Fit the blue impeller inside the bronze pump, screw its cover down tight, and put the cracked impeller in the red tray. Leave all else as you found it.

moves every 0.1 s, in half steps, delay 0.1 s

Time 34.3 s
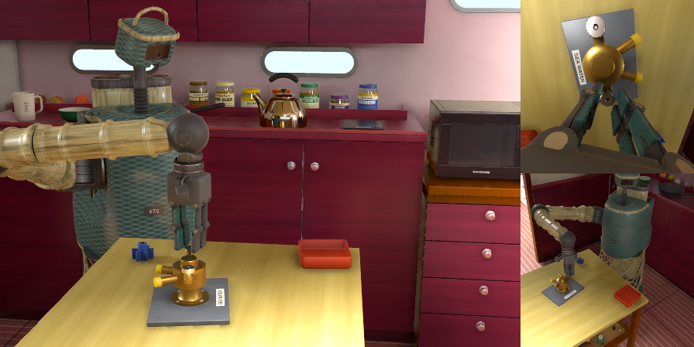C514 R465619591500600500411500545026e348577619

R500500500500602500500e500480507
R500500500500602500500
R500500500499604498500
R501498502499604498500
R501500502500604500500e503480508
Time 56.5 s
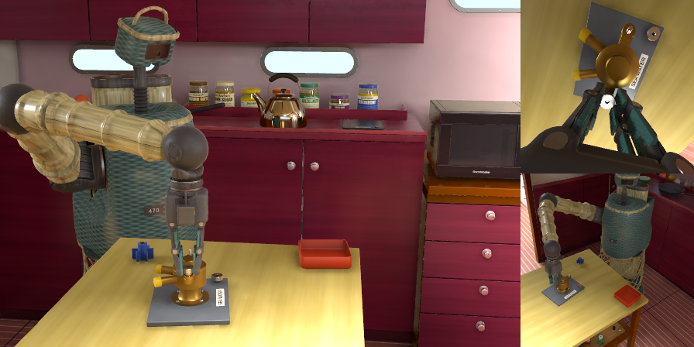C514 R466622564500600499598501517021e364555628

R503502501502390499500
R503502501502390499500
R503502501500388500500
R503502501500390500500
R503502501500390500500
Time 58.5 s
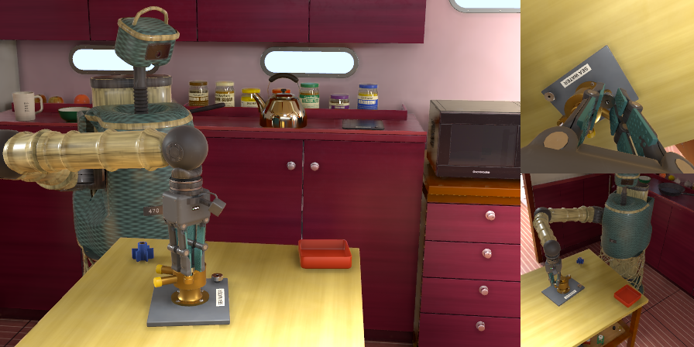C514 R466621564500600499433500426021e359579618

hold
R500500500500500500500
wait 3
R503500501500504500510
R503502501500528500507
R504502502500558500500
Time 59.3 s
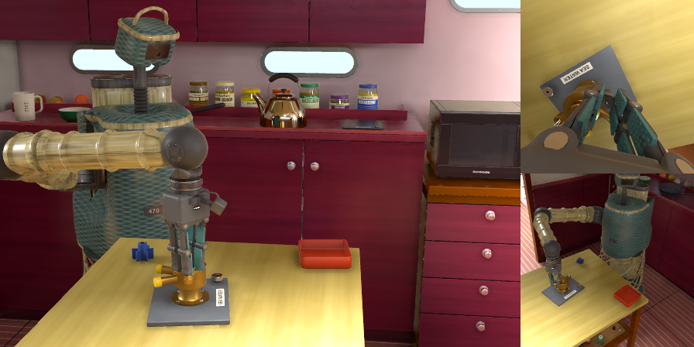C514 R466621564500600499435500424021e359579618

R502498503500584500500e501474509
R500494500500596500500
R500494500500602500500
R500496500500604500500
R500496500500604500500
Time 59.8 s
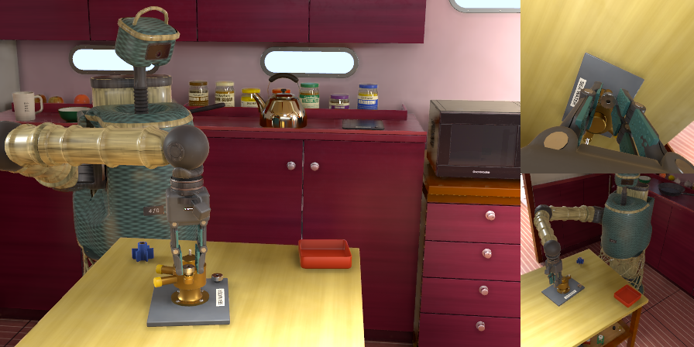C514 R467621565500600500401500489028e360574620

R501496502499604498500
R501500502499602498500
R500500500502602499500
R501500502502604499500
R504500502500606500500
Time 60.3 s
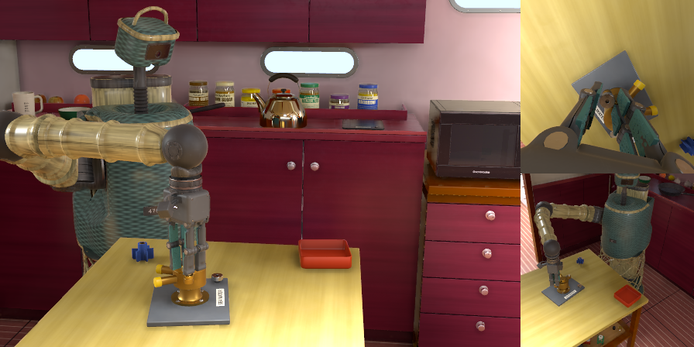C514 R466621564500600500434500575028e360569622

R500498500500606500500
R498500501500608500500
R500500500500608500500
R501498502499608498500
R500498500500608500500
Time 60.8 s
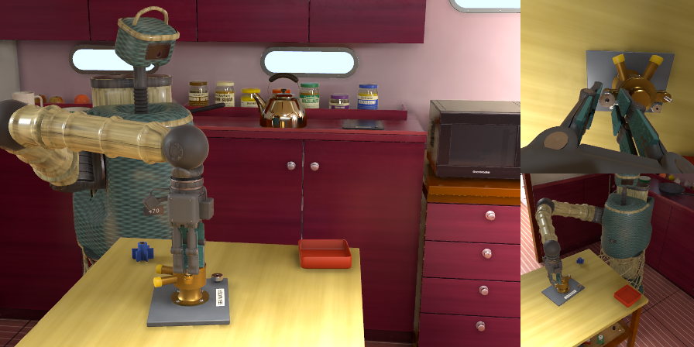C514 R467621565500600500528500596028e362563624

R500498500500608500500
R501500502500608500500e512466518
R500498500500608500500
R500496500500608500500
R500500500500608500500
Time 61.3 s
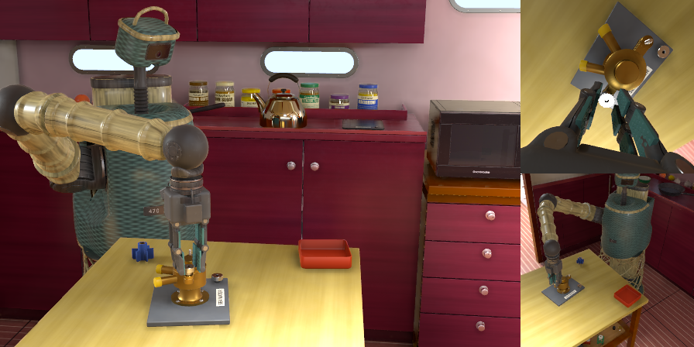C514 R467621565500600500596500528028e365555628

R500500500500608500500
R501498502500608500500
R501500502500610500500
R501502502500612500500
R503508501500612500500
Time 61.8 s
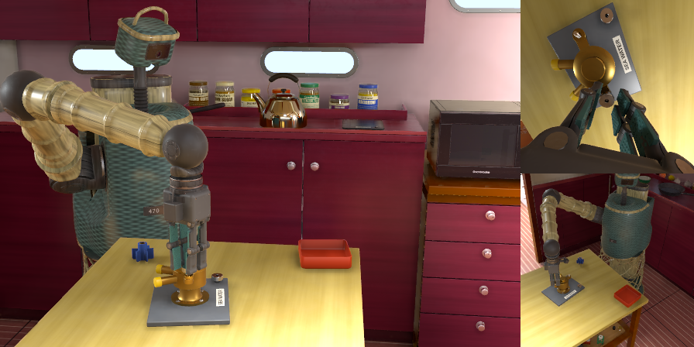C514 R467620564500600500575500434028e369547633

R501504502500612500500
R500500500499606498500
R500500500500592500500
R500500500500552500487
R500500500500488500500
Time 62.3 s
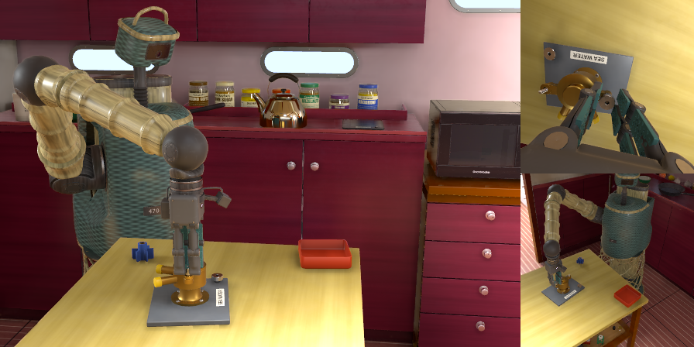C514 R467622565500600500486500401028e375540639

R501498502500436500500
R503498501500404500500
R503498501500390500500
R503498501500384500493e476528478
R503498501500384500504
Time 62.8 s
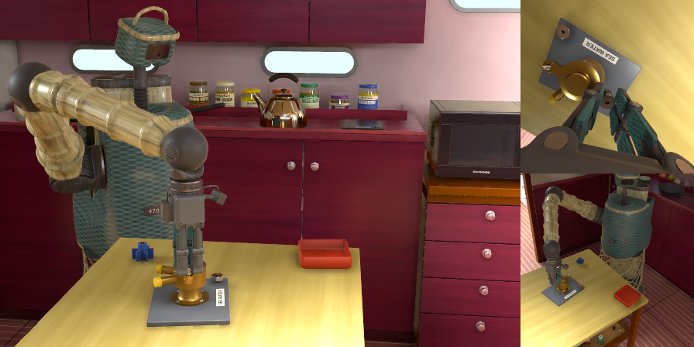C514 R467622565500600500540500408021e371544636

R503498501500388500500
R503498501500388500500
R503498501500390500500
R503498501502390499500
R503498501502390499500
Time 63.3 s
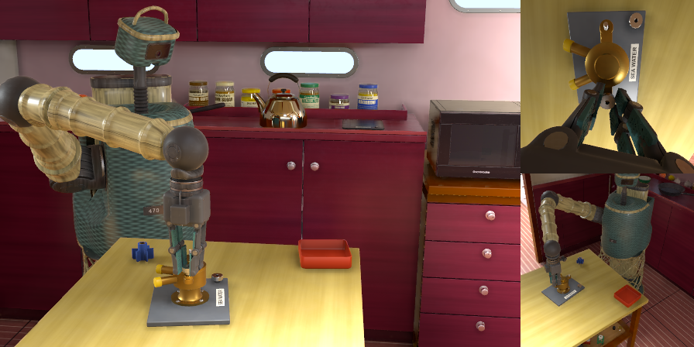C514 R466622565499600499599501487021e366552630

R503500501500390500500
R503500501499390498500
R503500501500388500500
R503500501500390500500
R503500501502390499500
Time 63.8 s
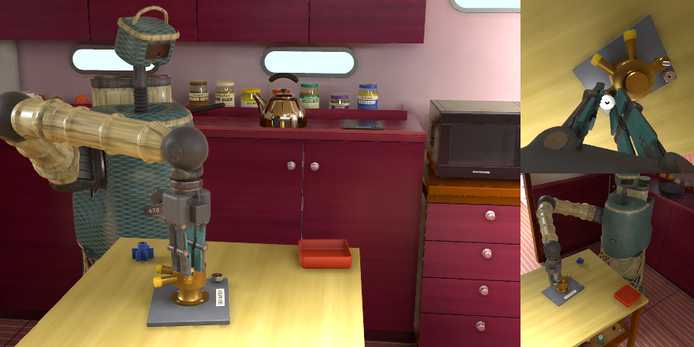C514 R466622564499600499564501577021e363560626

R503500501502390499500
R504500502500390500500
R504500502500390500500
R504500502502392499500
R503500501502394499500
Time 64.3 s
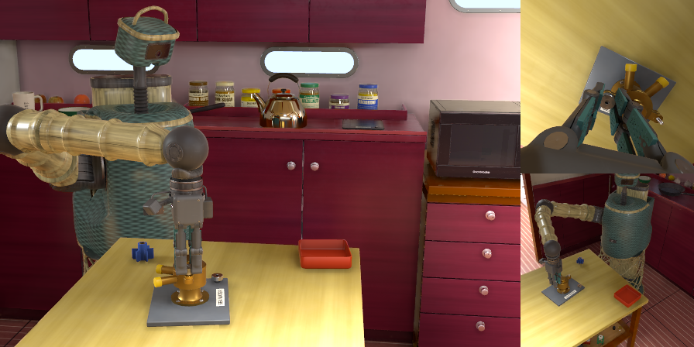C514 R466622564500600499469501595021e361567622

R503500501500394500500
R504500502500394500500
R504500502501394502500
R504500502501394502500
R504500502500394500500
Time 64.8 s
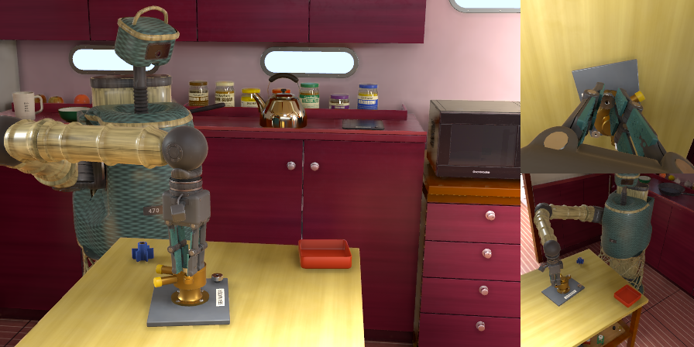C514 R466622564500600499404500529021e360572620

R504500502500394500500
R504500502500396500500e499530491
R504500502500404500500
R503500501500418500500
R503500501500448500500
